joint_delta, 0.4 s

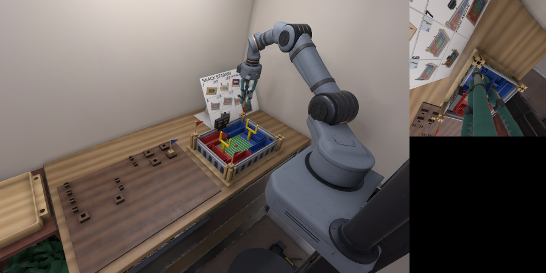R joints 47 -29 54 63 -21 76 -25, 614 -258 185, -2 0 -100, -24 -97 0, 25. Torso joints 915. Base. Camera -5 547 719, 59 -51 -63, -61 -79 6

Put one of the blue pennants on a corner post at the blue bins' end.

R516494546514526417518492 B500500500
